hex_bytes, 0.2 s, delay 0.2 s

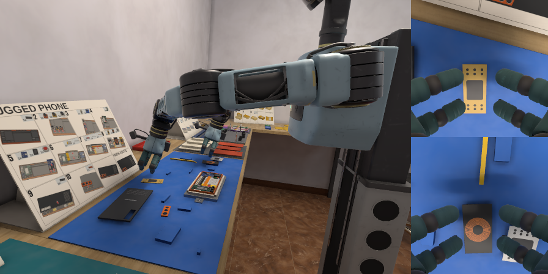R 19 287 961, -26 96 3, 11 0 99, 35, tips 19 -26 110, 19 25 110, -19 26 110, -19 -26 110. L -185 293 743, -26 97 0, -1 0 100, 28, tips 19 22 109, 19 -22 109, -19 -22 109, -19 22 109. Base. Camera 326, 1 21 98, 100 -6 0

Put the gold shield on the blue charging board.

800800800800800800AF48008008008008008008008008008008008007E47D28C780A8177FFC02800800800800800800800800800800800800800800800
